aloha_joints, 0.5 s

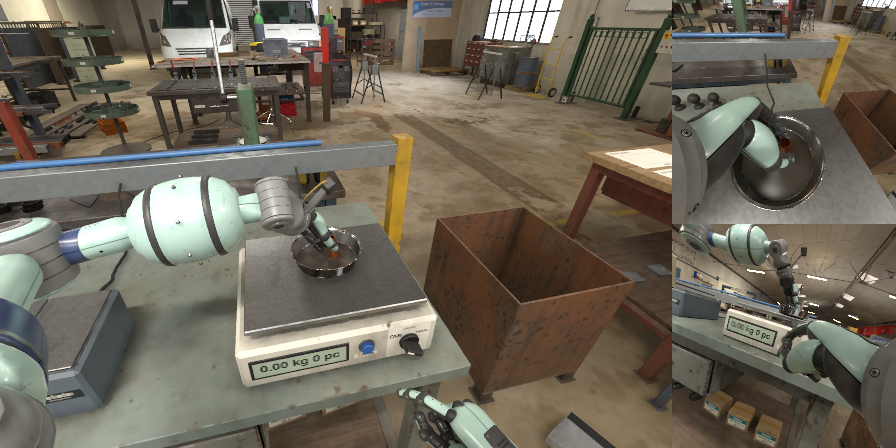R joints 41 39 -81 111 -137 6 -158, 400 67 41, 1 67 -74, 49 64 59, 0, tips 33 78 95, 29 109 121, 6 40 64, -10 38 59. L joints 54 70 -56 117 41 -71 113, 584 350 184, 39 -39 -84, -61 -79 8, 17, tips 14 -29 124, 21 -62 125, 4 -61 125, -12 -56 122. Torso joints 491. Camera 126 48 578, 71 45 -54, 53 -85 -1
[0.948, 1.217, -0.985, 2.036, 0.708, -1.232, 1.970, 0.18, 0.014, -0.029, 0.124, 0.021, -0.062, 0.125, 0.004, -0.061, 0.125, -0.012, -0.056, 0.122, 0.707, 0.685, -1.414, 1.940, -2.393, 0.100, -2.760, 0.00, 0.033, 0.078, 0.095, 0.029, 0.109, 0.121, 0.006, 0.040, 0.064, -0.010, 0.038, 0.059, 0.491]

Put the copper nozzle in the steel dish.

[0.944, 1.215, -0.986, 2.032, 0.704, -1.228, 1.971, 0.28, 0.014, -0.023, 0.124, 0.021, -0.068, 0.125, 0.004, -0.068, 0.125, -0.012, -0.064, 0.122, 0.707, 0.684, -1.414, 1.940, -2.393, 0.100, -2.760, 0.00, 0.033, 0.078, 0.094, 0.029, 0.109, 0.121, 0.006, 0.041, 0.064, -0.010, 0.038, 0.059, 0.491]
